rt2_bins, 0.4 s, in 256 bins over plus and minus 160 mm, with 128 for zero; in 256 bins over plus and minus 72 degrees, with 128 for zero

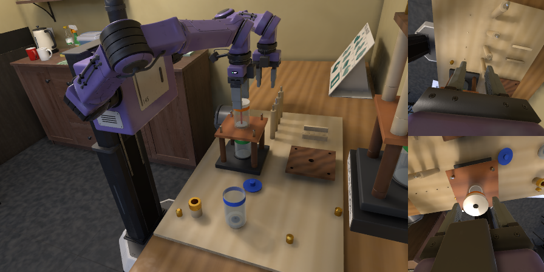R 456 1 250, 0 0 -100, 0 -100 0, 70. L 490 213 222, -1 1 -100, 100 1 -1, 42. Base. Camera 696 -769 627, -38 76 -53, 92 39 -10

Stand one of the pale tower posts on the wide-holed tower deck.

0 125 69 146 128 128 128 64 151 99 108 127 128 127 141 128 128 128
